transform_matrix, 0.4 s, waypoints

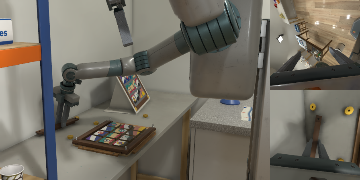R 763 -330 29, 26 -9 -96, -91 30 -28, 23. L 274 261 519, -42 65 -64, -1 -70 -71, 128. Base. Camera 35 999 539, 26 -94 -23, -96 -27 1
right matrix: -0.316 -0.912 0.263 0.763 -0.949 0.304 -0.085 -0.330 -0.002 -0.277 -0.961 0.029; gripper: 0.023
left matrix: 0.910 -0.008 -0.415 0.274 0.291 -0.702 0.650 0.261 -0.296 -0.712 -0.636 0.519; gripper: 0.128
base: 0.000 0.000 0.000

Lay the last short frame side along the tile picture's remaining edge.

right matrix: 0.051 -0.976 0.212 0.689 -0.998 -0.059 -0.028 -0.350 0.040 -0.210 -0.977 0.079; gripper: 0.000
left matrix: 0.910 -0.007 -0.415 0.273 0.291 -0.702 0.650 0.261 -0.296 -0.712 -0.637 0.519
